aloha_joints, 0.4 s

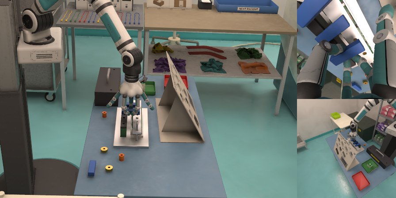R joints 45 43 97 0 40 54, 455 -395 923, 0 0 -100, -16 -99 0, 20, tips 0 -18 146, 95 -31 143, 10 16 146, -9 16 146, -100 -32 140. Torso joints 760. Base. Camera 204 -1991 1802, 18 87 -45, 98 -18 4
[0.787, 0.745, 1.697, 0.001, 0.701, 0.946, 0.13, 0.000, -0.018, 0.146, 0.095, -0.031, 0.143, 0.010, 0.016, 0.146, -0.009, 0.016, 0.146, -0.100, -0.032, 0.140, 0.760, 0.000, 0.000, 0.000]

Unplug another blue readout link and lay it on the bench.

[0.806, 0.709, 1.665, 0.001, 0.769, 0.927, 0.04, 0.000, -0.005, 0.139, 0.099, -0.032, 0.140, 0.006, 0.003, 0.140, -0.007, 0.003, 0.140, -0.100, -0.032, 0.140, 0.760, 0.000, 0.000, 0.000]
